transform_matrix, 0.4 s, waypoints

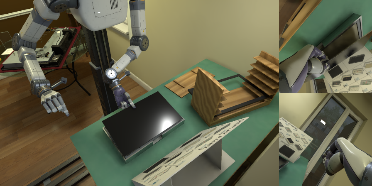R 418 -420 227, 82 7 -57, 57 5 82, 0, tips 21 44 80, 17 48 125, 6 43 74, -10 40 66, -23 39 60. L 457 -115 84, 100 -5 2, -3 -6 100, 0, tips 15 -42 124, 22 -53 124, 6 -53 125, -10 -43 56, -22 -42 51. Base. Camera 993 -454 763, -60 43 -68, 62 79 -5
right matrix: -0.085 0.567 0.819 0.418 0.996 0.052 0.068 -0.420 -0.004 0.822 -0.569 0.227; gripper: 0.000; thumb: 0.021 0.044 0.080; index: 0.017 0.048 0.125; middle: 0.006 0.043 0.074; ring: -0.010 0.040 0.066; little: -0.023 0.039 0.060
left matrix: 0.052 -0.027 0.998 0.457 0.997 -0.057 -0.053 -0.115 0.058 0.998 0.024 0.084; gripper: 0.000; thumb: 0.015 -0.042 0.124; index: 0.022 -0.053 0.124; middle: 0.006 -0.053 0.125; ring: -0.010 -0.043 0.056; little: -0.022 -0.042 0.051
base: 0.000 0.000 0.000

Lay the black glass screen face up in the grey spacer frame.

right matrix: -0.085 0.566 0.820 0.418 0.996 0.052 0.068 -0.420 -0.004 0.822 -0.569 0.227; thumb: 0.022 0.044 0.081; index: 0.018 0.049 0.124; little: -0.023 0.038 0.061
left matrix: 0.040 -0.002 0.999 0.461 0.998 -0.050 -0.040 -0.114 0.050 0.999 0.000 0.075; thumb: 0.021 -0.082 0.100; index: 0.018 -0.033 0.114; middle: 0.004 -0.031 0.110; ring: -0.010 -0.041 0.057
